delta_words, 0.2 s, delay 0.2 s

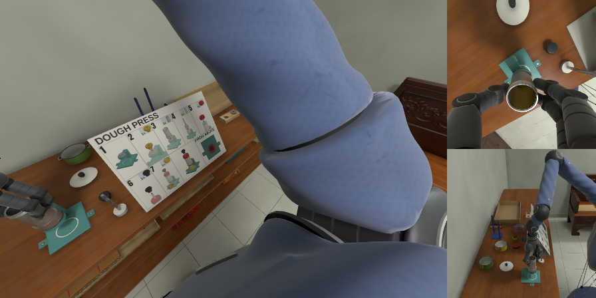R -524 401 153, -1 100 0, 99 1 15, 41, tips 0 -33 176, 15 31 178, -15 30 178. Base. Camera 1353, 0 73 69, 100 0 0

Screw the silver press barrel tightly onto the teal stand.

R away 1 cw 48 close 15t500515495i500487496m500487496 B500500500
